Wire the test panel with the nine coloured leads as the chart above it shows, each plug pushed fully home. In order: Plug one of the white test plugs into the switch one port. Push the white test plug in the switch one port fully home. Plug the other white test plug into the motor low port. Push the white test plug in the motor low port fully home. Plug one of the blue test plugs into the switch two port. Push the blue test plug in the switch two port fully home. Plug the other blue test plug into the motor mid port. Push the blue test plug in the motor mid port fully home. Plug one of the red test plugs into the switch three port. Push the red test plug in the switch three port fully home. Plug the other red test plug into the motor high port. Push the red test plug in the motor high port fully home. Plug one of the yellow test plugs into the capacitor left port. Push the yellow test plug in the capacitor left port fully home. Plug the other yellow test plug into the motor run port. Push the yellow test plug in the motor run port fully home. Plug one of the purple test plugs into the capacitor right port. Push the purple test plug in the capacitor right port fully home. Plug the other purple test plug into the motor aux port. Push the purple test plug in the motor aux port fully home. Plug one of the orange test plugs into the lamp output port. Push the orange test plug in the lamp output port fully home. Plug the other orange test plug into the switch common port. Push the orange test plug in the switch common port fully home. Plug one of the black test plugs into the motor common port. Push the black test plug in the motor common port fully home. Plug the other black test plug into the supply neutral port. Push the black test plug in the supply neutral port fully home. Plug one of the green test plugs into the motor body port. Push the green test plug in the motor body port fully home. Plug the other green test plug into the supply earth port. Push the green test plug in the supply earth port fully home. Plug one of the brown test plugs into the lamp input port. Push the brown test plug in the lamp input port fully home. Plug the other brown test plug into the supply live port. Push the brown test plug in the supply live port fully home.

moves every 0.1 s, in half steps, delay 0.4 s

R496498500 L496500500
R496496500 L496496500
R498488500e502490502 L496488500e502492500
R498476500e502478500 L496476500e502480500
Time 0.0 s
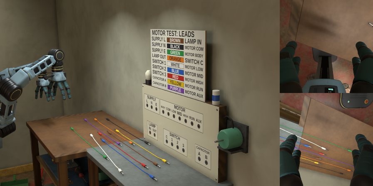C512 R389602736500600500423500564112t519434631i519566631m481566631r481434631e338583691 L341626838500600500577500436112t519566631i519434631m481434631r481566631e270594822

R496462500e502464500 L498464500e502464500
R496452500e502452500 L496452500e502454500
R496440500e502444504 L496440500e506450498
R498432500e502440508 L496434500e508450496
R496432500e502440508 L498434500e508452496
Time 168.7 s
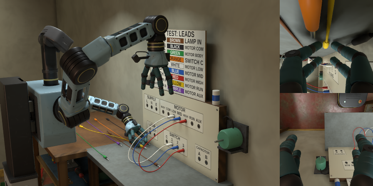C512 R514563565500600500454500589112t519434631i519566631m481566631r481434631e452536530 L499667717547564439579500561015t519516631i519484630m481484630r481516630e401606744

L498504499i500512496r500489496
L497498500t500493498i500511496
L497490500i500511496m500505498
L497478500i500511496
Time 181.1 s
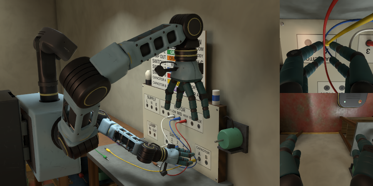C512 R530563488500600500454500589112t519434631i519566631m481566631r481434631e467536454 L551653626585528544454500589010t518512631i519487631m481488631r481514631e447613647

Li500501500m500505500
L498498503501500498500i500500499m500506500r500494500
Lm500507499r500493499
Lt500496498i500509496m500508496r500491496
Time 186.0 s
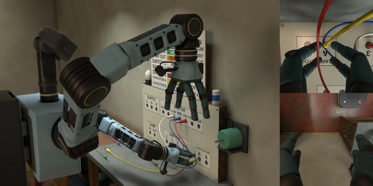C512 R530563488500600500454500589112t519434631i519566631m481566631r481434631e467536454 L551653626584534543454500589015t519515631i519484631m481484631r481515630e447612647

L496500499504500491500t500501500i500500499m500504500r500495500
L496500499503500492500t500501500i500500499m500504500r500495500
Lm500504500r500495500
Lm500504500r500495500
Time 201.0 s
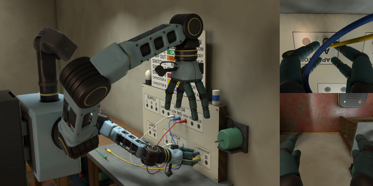C512 R530563488500600500454500589112t519434631i519566631m481566631r481434631e467536454 L555652628587521545454500589025t519520631i519479631m481482631r481519631e448615644

L494498501
L491498498
L485496496499500502500
L480494493t500507500i500493500m500493500r500507500
L479492492498500503500t500519500i500481500m500481500r500519500
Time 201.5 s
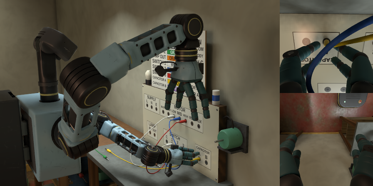C512 R530563488500600500454500589112t519434631i519566631m481566631r481434631e467536454 L555652628587521545454500589022t519519631i519481631m481481631r481519631e448615644

L478490493498498506500t500529500i500470500m500470500r500530500
L478490493497496508500t500524500
L479488494496496509500t500514499
L480490493496494509500
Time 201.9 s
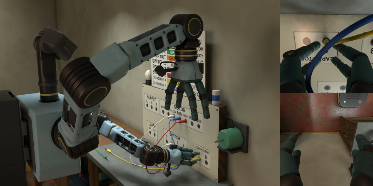C512 R530563488500600500454500589112t519434631i519566631m481566631r481434631e467536454 L554652627587522545454500589025t519521631i519480631m481480631r481520631e447615645

L479490494494494508500r500503500
L479490494494494508500e501490506
L479488494494494508500
L479488494494492511500
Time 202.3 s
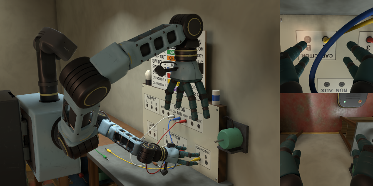C512 R530563488500600500454500589112t519434631i519566631m481566631r481434631e467536454 L550651625585526546453500588081t519549632i519452631m481452631r481547631e446614646

L476488495494490511500
L475488494493488510500
L472488494492484511500
L470488493492482511500
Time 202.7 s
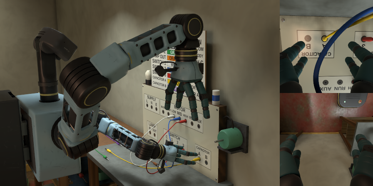C512 R530563488500600500454500589112t519434631i519566631m481566631r481434631e467536454 L547649624582532547450500587084t519551631i519450631m481450631r481550631e446613647

L469488494490480513500
L469488494490478513500
L469488494489478512500
L469488494490478510500
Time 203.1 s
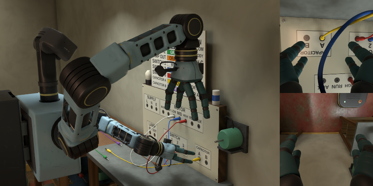C512 R530563488500600500454500589112t519434631i519566631m481566631r481434631e467536454 L543648623577539551445501583085t519551631i519450631m481450631r481550631e447612647

L468488496492478511500
L466488495492478511500
L466488495492478511500
L465488496490478510500
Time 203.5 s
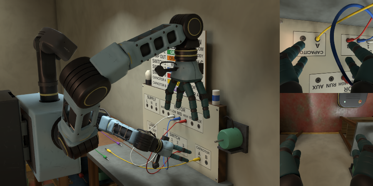C512 R530563488500600500454500589112t519434631i519566631m481566631r481434631e467536454 L538646622567547557435501576085t519551631i519450631m481450631r481550631e448612646

L464488495491476508500
L461488495490476507500
L461488495491478506500
L462488497492478507500e506498492
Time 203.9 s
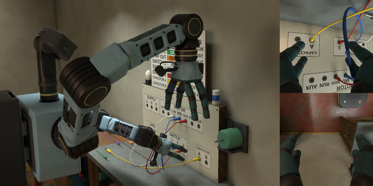C512 R530563488500600500454500589112t519434631i519566631m481566631r481434631e467536454 L533644621557554562426500568085t519551631i519450631m481450631r481550631e449613643

L467490497492480507500
L474490498494484505500
L480494500495488504500
L487496500
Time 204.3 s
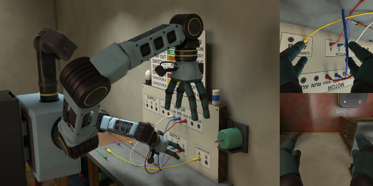C512 R530563488500600500454500589112t519434631i519566631m481566631r481434631e467536454 L527643621546560565418501558085t519551631i519450631m481450631r481550631e450613642

hold
hold
hold
hold
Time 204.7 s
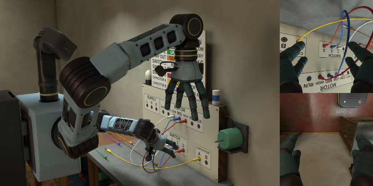C512 R530563488500600500454500589112t519434631i519566631m481566631r481434631e467536454 L522641620538564567413500549085t519551631i519450631m481450631r481550631e451613641

hold
hold
L493490500500504500500t500489500i500511500m500511500r500490500
L490482497499512502500t500487500i500512500m500512500r500489500
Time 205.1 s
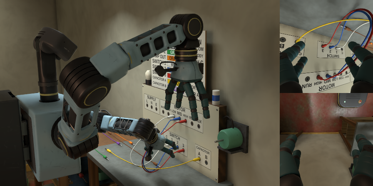C512 R530563488500600500454500589112t519434631i519566631m481566631r481434631e467536454 L522641620537565567412500548085t519551631i519450631m481450631r481550631e451613641

L482464494495522504500t500488500i500512500m500512500r500489500
L476450492491532506500t500488500i500512500m500512500r500489500
L469438494490538507500t500488500i500512500m500512500r500488500
L464434501488540509500t500488500i500512500m500512500r500488500
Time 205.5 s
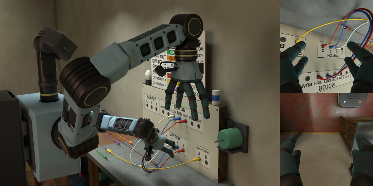C512 R530563488500600500454500589112t519434631i519566631m481566631r481434631e467536454 L521640620537565567413500549075t519545631i519454631m481454631r481546631e451613641

L457438520490534510500t500488500i500512500m500512500r500488500
L450444543491524508500t500495500i500511500m500511500r500488500e449472561
L445452566493512510500t500495500i500505500m500505500r500494500e436460572
L441458585494504508500t500499500e425456573
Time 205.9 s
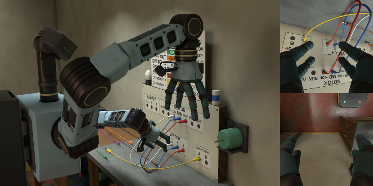C512 R530563488500600500454500589112t519434631i519566631m481566631r481434631e467536454 L518633618546569556423500564045t519530631i519468631m481468631r481533631e448611647

L438468596494500508500t500494499i500507498m500506498r500493498e414464568
L437478600492496507500t500499500i500501500m500501500r500498500e405476559
L436488602492494507500t500496499i500507498m500507498r500492498
L436498605494492508500t500501501i500499501m500499501r500500501
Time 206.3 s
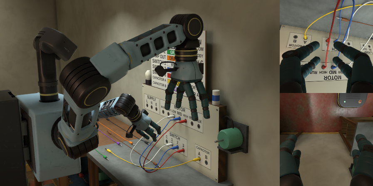C512 R530563488500600500454500589112t519434631i519566631m481566631r481434631e468536454 L510624625550574545433500574026t519521631i519479631m481479631r481522631e440606657

L436504605494490508500r500501500
L434508603494490508500m500498501
L436512602494484508500
L437516600495476506500
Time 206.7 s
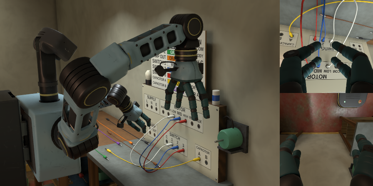C512 R530563488500600500454500589112t519434631i519566631m481566631r481434631e468536454 L500620641546577543432501573018t519518631i519483630m481483630r481517630e424601667

L439524594496464505500
L440532590499452502500
L442538587500442500500
L442540584500436500500
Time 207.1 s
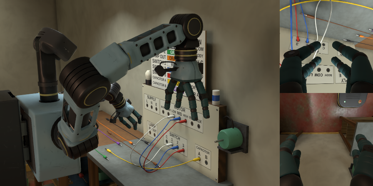C512 R530563488500600500454500589112t519434631i519566631m481566631r481434631e468536454 L490622659540581543427500568022t519519632i519481631m481481631r481519631e406599672

L444540581502434501500
L446538575502438501500
L455530559502450501500
L469522541500464500500
